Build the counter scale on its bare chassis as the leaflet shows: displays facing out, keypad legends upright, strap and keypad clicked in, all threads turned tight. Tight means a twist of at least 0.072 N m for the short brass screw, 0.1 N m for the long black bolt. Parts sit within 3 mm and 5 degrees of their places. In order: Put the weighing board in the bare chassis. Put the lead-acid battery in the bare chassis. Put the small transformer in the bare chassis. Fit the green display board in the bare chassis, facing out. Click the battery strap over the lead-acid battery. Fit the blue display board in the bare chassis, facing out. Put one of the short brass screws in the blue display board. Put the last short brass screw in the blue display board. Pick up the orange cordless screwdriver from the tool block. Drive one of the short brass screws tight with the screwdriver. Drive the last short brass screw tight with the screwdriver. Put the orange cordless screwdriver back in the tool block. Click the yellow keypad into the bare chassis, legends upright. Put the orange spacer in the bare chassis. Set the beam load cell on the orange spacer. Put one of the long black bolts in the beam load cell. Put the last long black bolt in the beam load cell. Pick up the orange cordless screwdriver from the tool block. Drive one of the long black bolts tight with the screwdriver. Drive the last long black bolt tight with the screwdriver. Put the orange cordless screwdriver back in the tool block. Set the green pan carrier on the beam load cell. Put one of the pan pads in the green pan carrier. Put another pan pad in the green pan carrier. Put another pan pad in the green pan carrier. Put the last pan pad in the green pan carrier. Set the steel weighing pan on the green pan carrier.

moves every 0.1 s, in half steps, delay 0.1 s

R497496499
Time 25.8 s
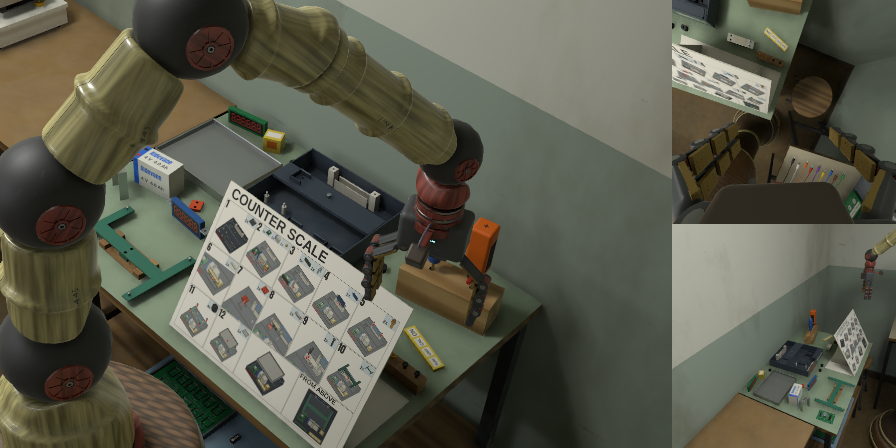C541 R550751498500600500594500465132e474619460

B502502500
B505506500
B511511500
B517517500
B523523500
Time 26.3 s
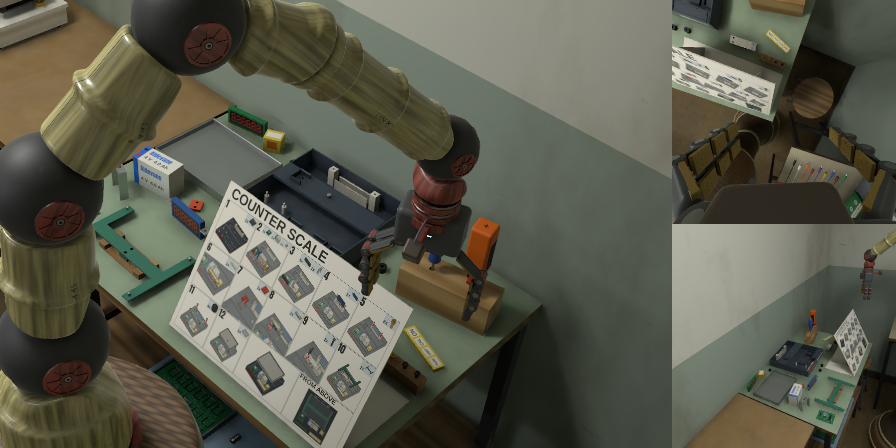C541 R548750501499600500594501465132e473619463

B527529499
B532533499
B535537500
B538540500
B541542499
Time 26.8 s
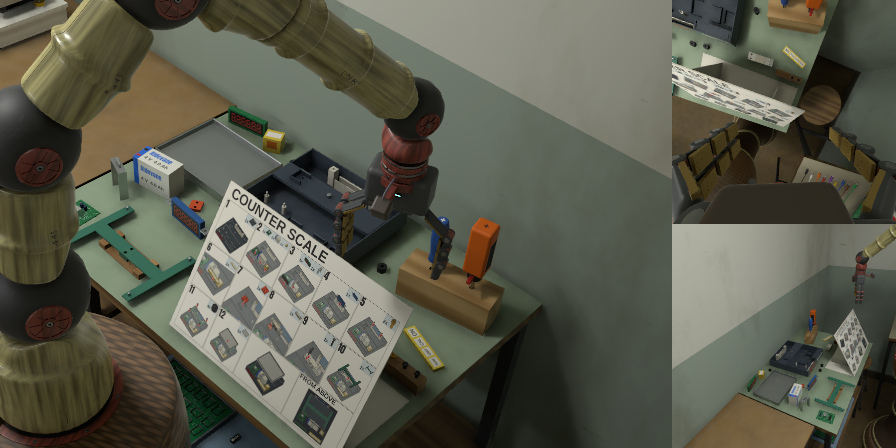C541 R538750523499600500594500465132e464619482

B543544499
B543545500
B543545500
B542544500
R497496495 B541542499
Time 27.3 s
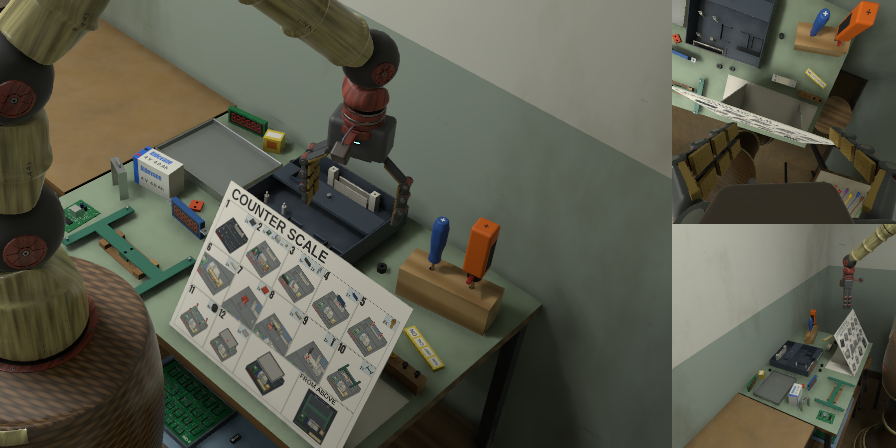C541 R524750552499600500594500465132e450619511

B538539499
B535536499
B531533500
B527528500
B522523500
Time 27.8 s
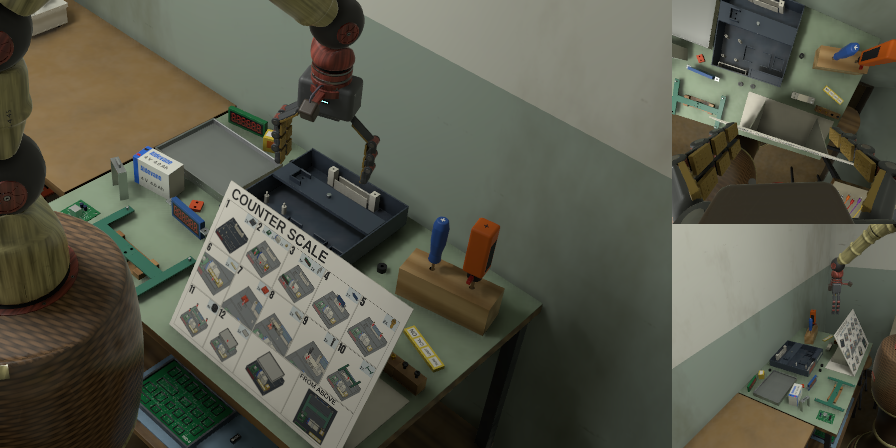C541 R513750575499600500594500465132e438619536

B516517500
B511511500
hold
hold
hold
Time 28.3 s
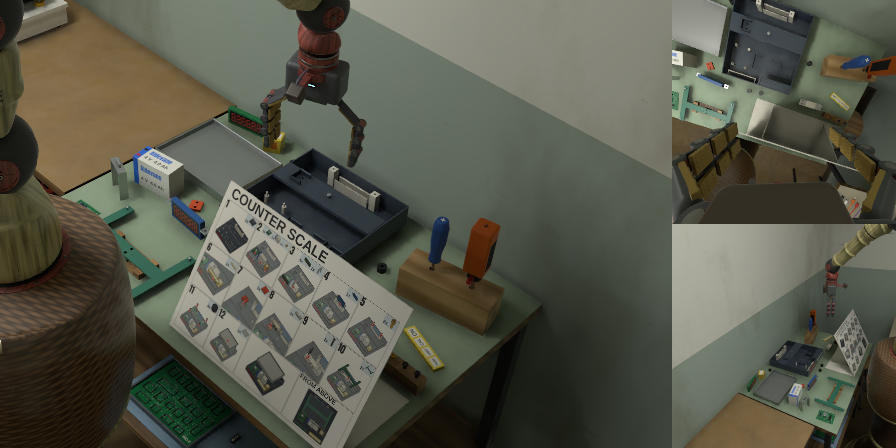C541 R508750584500600500594500465132e433619546

hold
hold
hold
hold
hold
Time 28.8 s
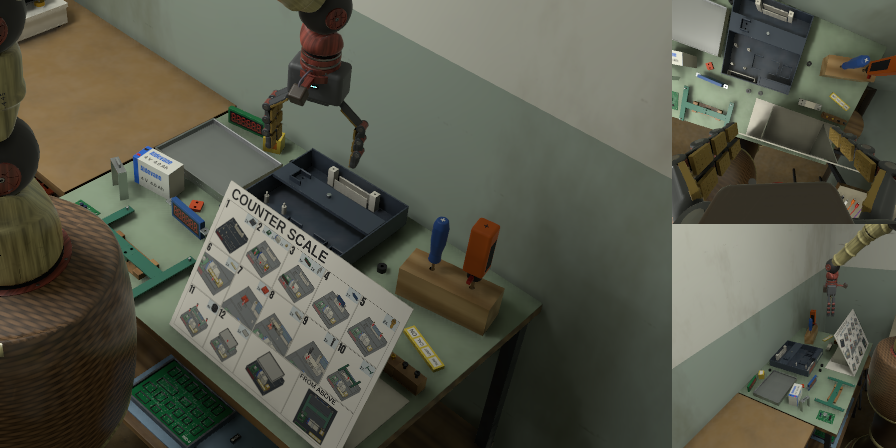C541 R509750583499600500594500465132e433619546

hold
hold
hold
R484504505500500500460
R470514512500502500460
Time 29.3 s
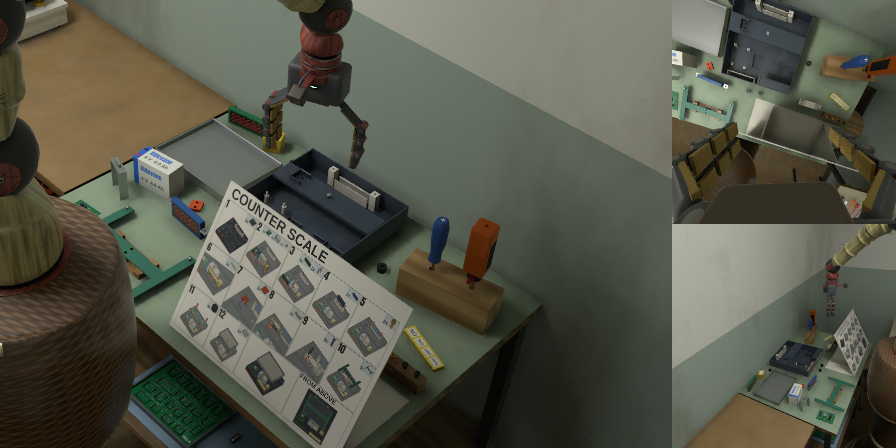C541 R509751583499600500594500465132e433619546

R447528521500504500460
R427538530502506499500
R408552537500506500460
R398556541500506500460
R397560542502508499460
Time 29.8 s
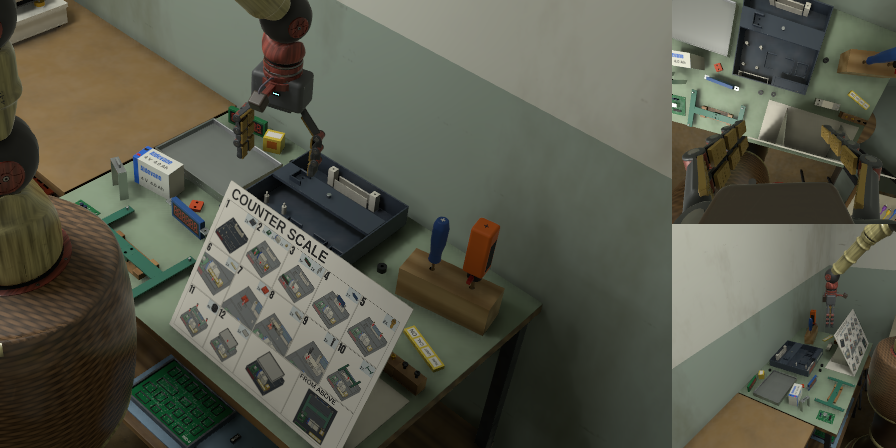C541 R492761591500600499592500461109e429619549

R397560542503508501460
R397560542501508502460
R398558541501508502460
R398558544503508501460
R398560544503506501464
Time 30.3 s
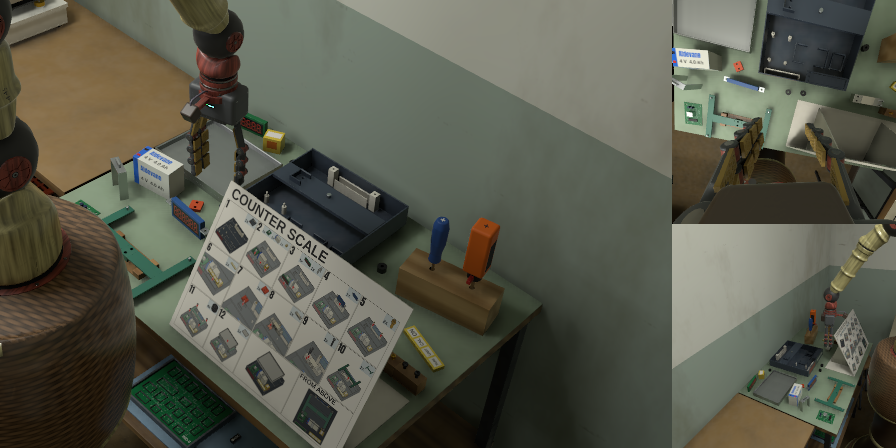C541 R468776601500600499589499454068e424622557

R397560542503506501500
R397560542504508502500
R397560542502508503500
R399560542501508502500
R399560542503508501500
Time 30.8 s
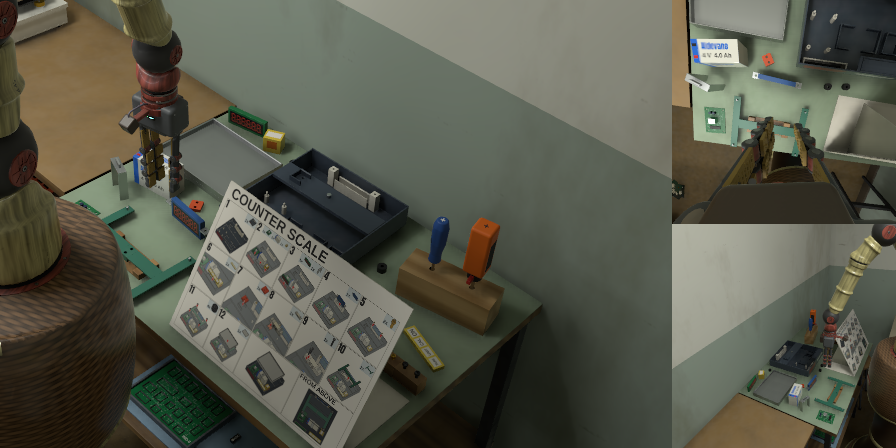C541 R439794614501600499585499448032e419629572

R398560544504508502500
R398558544502508503500
R399560542501508502500
R399560542503506501500
R401558541504506502500
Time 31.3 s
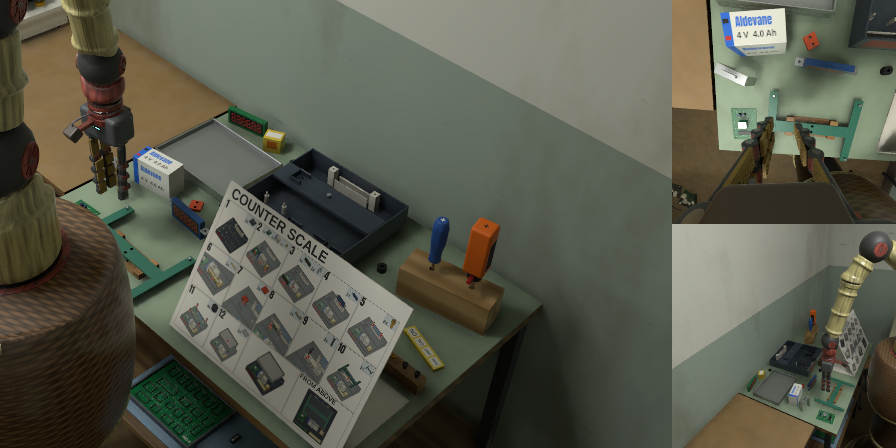C541 R412810625502600499581498442032e407641590

R406554538502508503500
R418548534502506503500
R440534525502504503500
R464520515
R485506507501502502500
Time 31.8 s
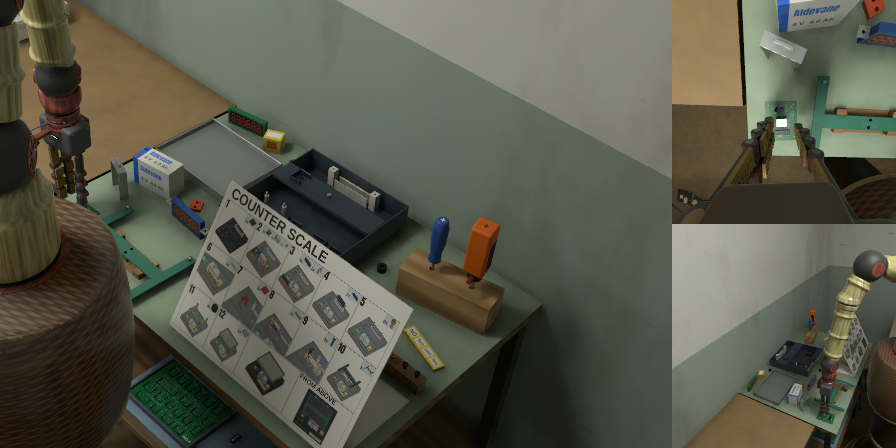C541 R392823634501600499578499438032e393653602

R497500502
hold
hold
hold
hold
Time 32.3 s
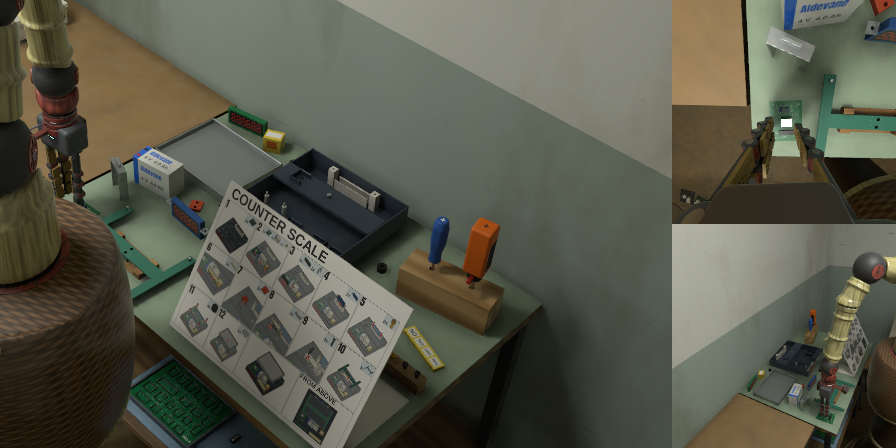C541 R391824635501600499578499437032e392655603

R501496497
R502494496
hold
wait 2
R502502496
R504508495
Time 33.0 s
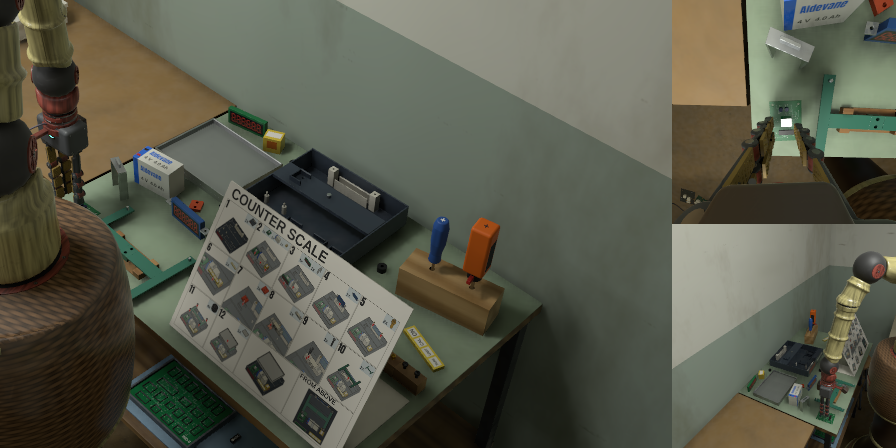C541 R391824635500600499578499437032e392654603

R505516497
R506520499503500501500
R505522497
R505520492
R502512496
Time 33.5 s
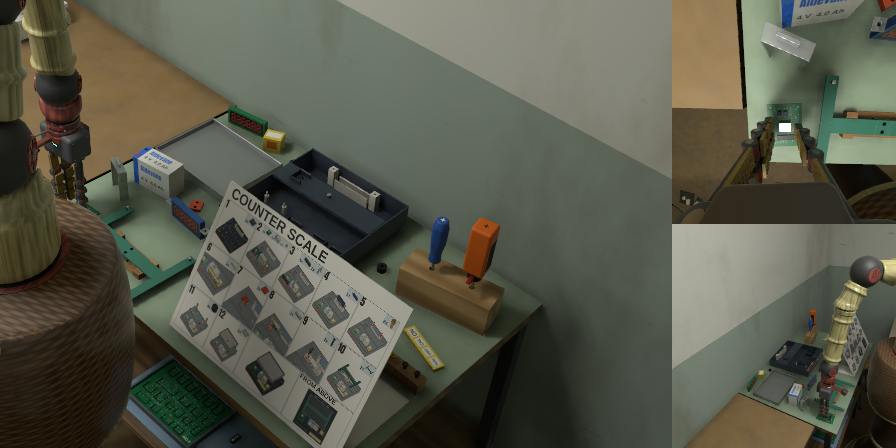C541 R392828635500600500578500437032e392658605

R502506499
hold
hold
R501496497500500500479
hold
hold
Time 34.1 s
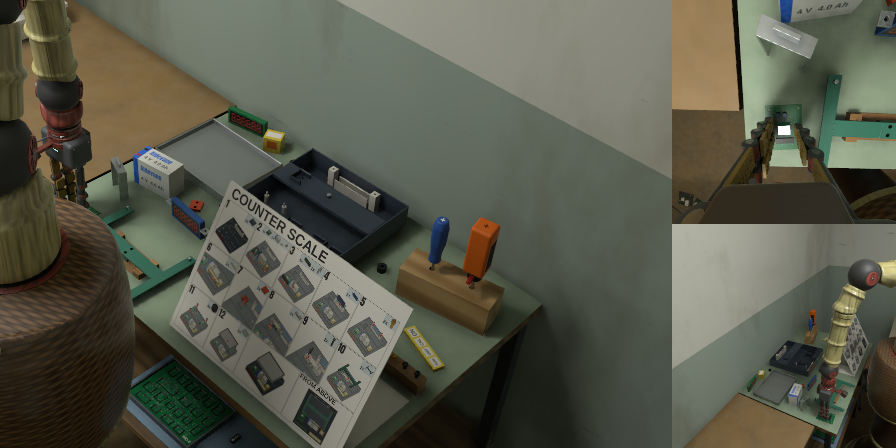C541 R392831635500600500578500437032e393660606

hold
hold
hold
hold
hold
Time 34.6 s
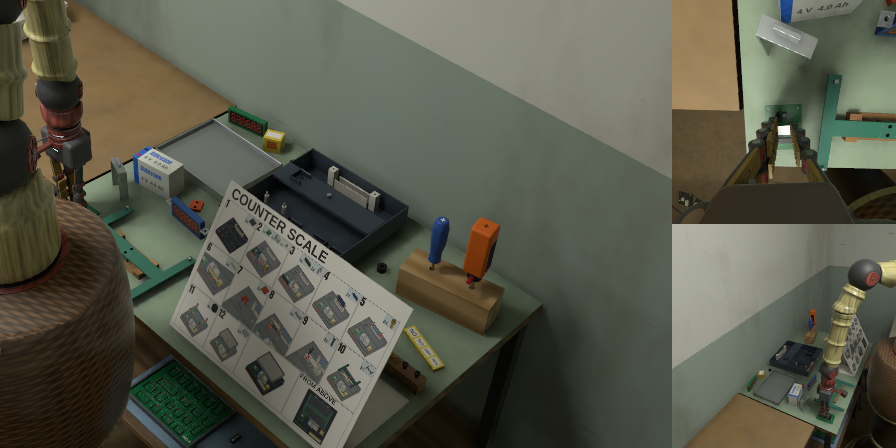C541 R392831635500600500578500437019e392660606

hold
hold
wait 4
R501486497
R502472496
R506450499
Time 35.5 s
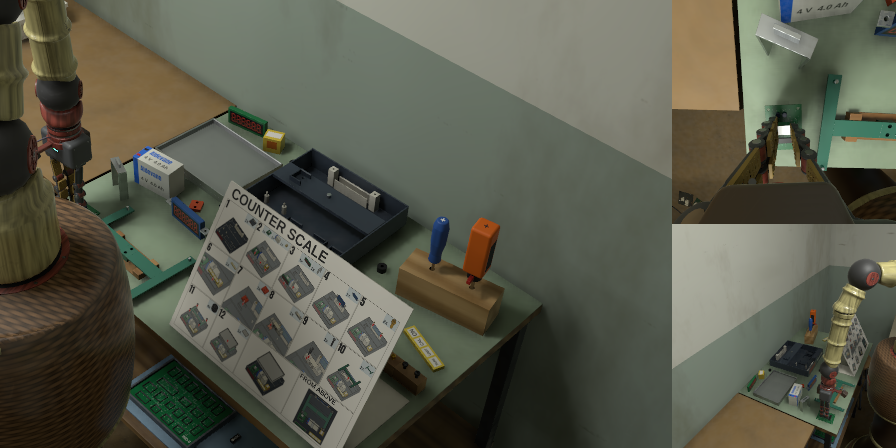C541 R392830635500600500578500437019e392660606

R515432498
R537422499
R561422500
R588428505498502501500
R606436505
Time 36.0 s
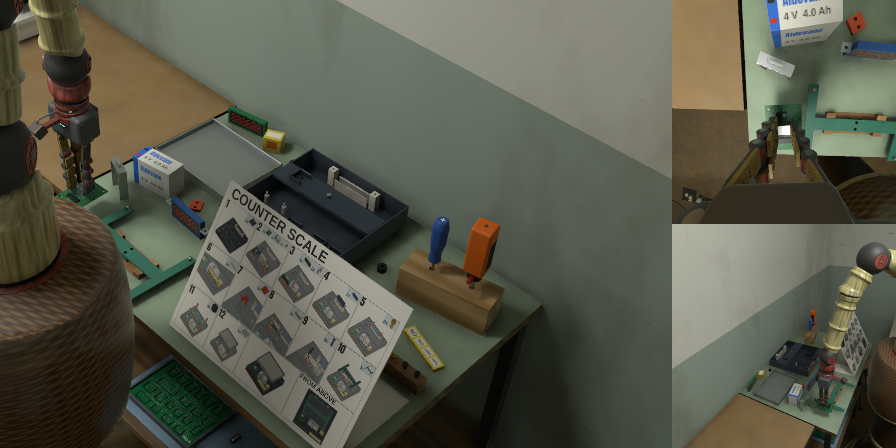C541 R399814635500600501578501437019e398646597

R620448504499502498500
R624462504
R628478506
R631488507499502498500
R634494505
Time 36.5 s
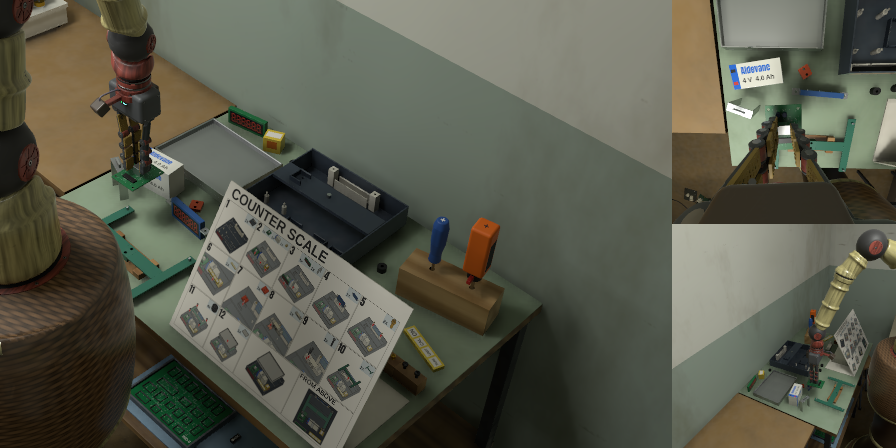C541 R425803637499600500577501437019e415640590

R635496507501502497500
R631504504
R630514505501502497500
R625532506
R618546505501502497500
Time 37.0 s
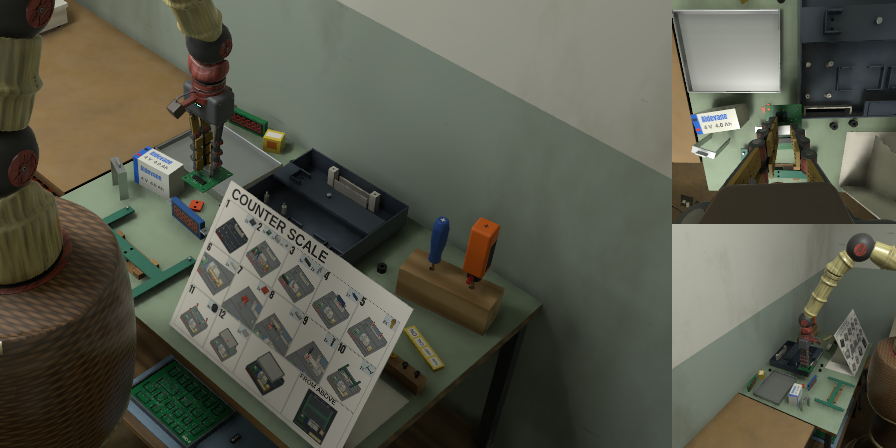C541 R459802639499600500576501436019e433645590

R601554504
R579554503
R549544500
R523528500
R506510499
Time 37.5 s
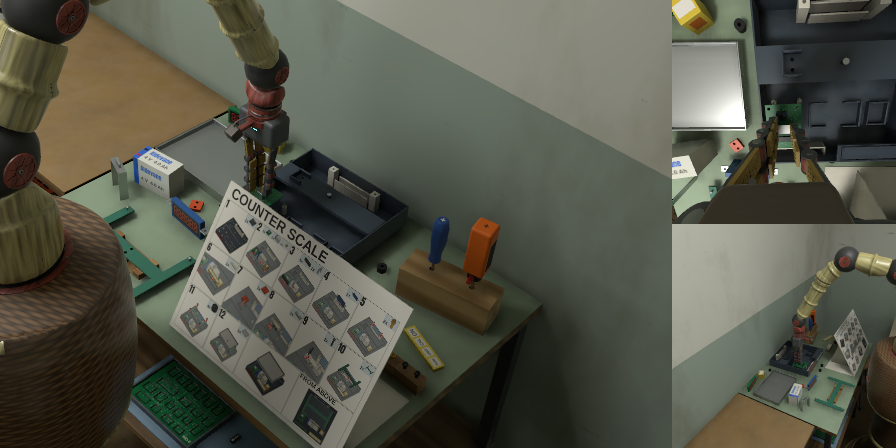C541 R486816640499600500576501435019e449659593

R499502498
hold
hold
hold
hold
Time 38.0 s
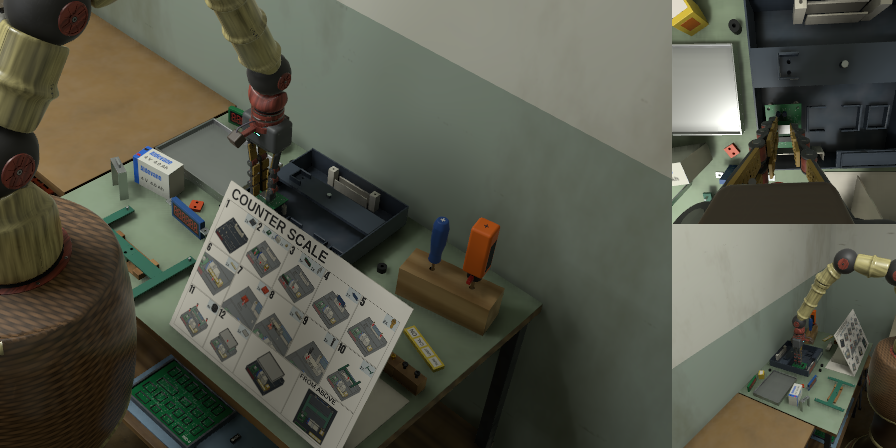C541 R487818640500600501576500435019e450661594

R497496499
hold
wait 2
R497498499498500501500
R499498498498500504500
R500502500496500505500
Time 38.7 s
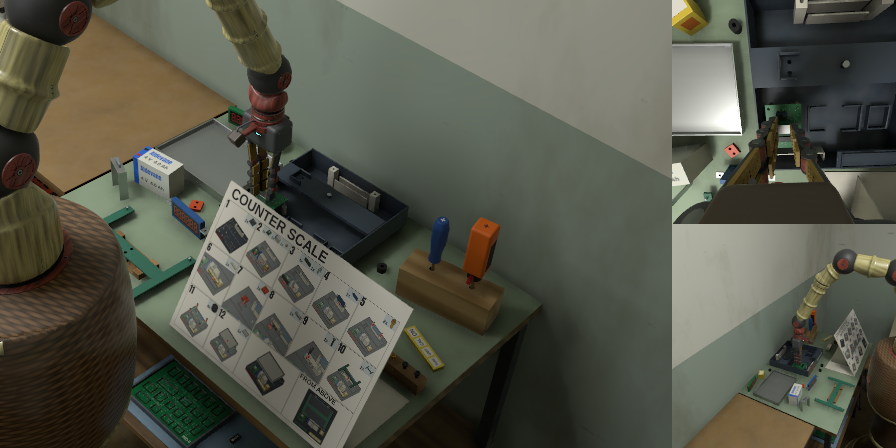C541 R487818641499600500576500435019e450661594

R502506499497500507500
R501510497
R499510498
R498508497
R498504497
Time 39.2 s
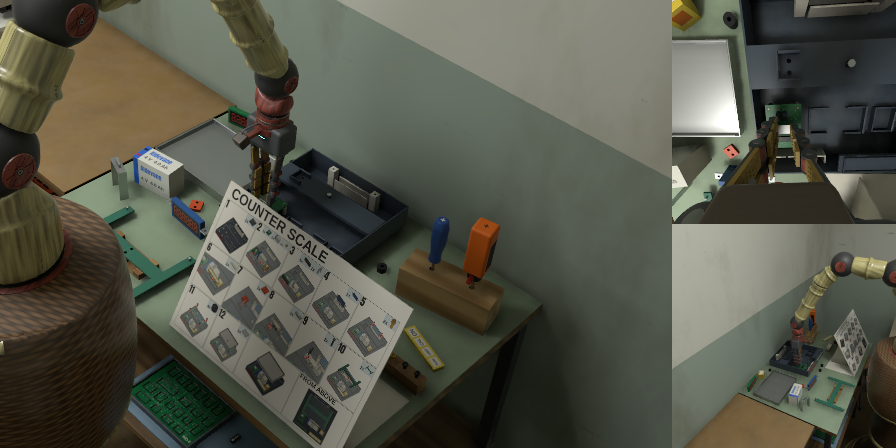C541 R488821641496600498576502435019e452665595

hold
R497500499
hold
hold
R497498499500500500510
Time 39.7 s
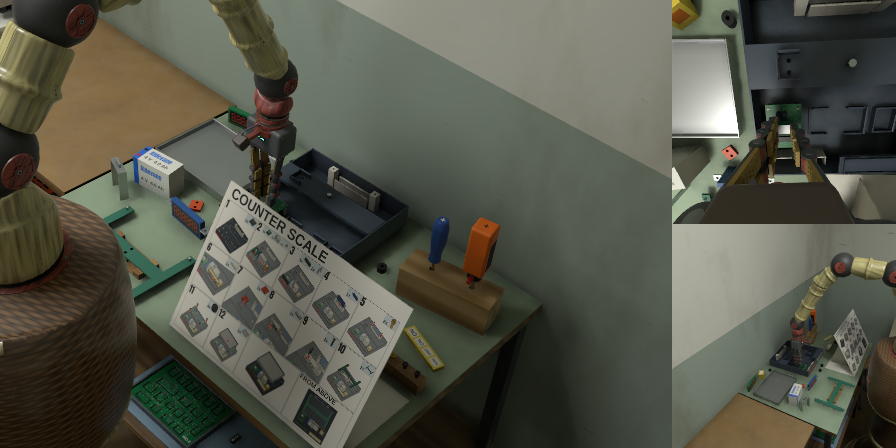C541 R488822641496600498576501435019e452665596

R496498498500500500509
hold
hold
hold
hold
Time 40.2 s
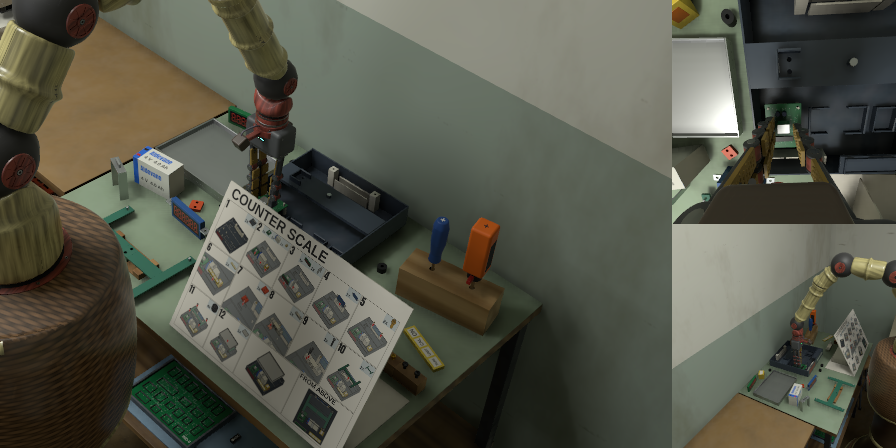C541 R488822640496600498576501435029e452665596

R497492499
R496484500502502499500
R486470504502510499532
R469454510500522500500
R444448520499538498500
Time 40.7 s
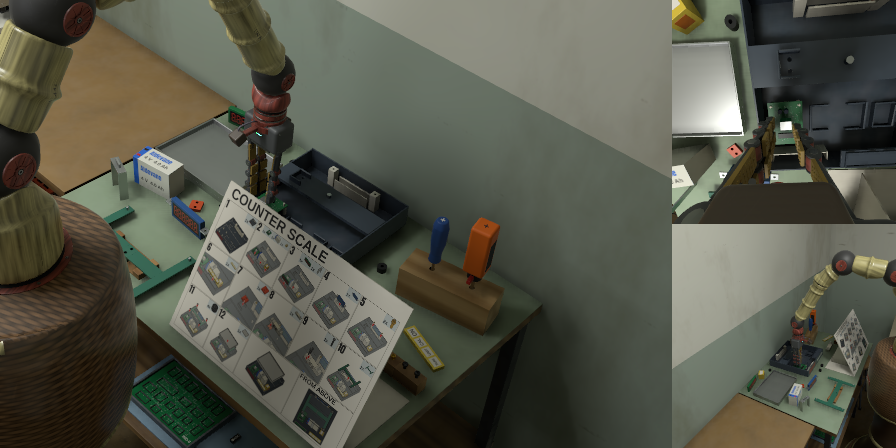C541 R486818641496600499572502431028e451663595

R421450527499554498500
R406460534499564498500
R401468537499570498500
R398480536499572498500
R398486536499572498500
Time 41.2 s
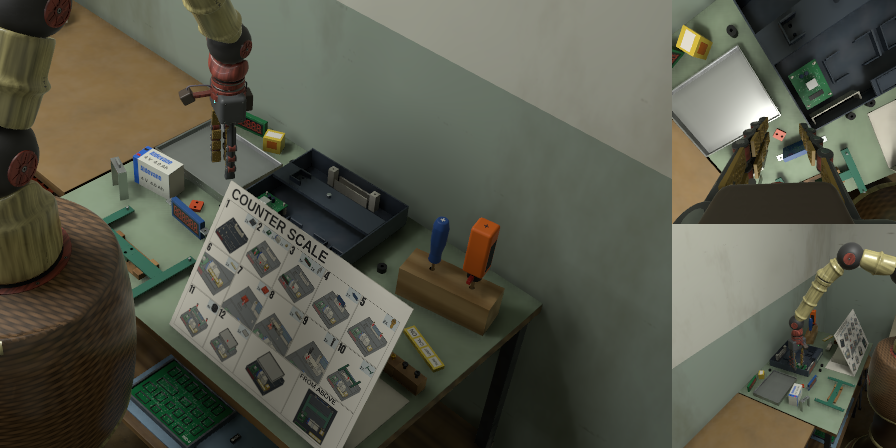C541 R464808650498600499527500404053e437653597

R399492534500572500500
R400498535502574499500
R403508533502570499500
R413514530502564499500
R432516523501550502500
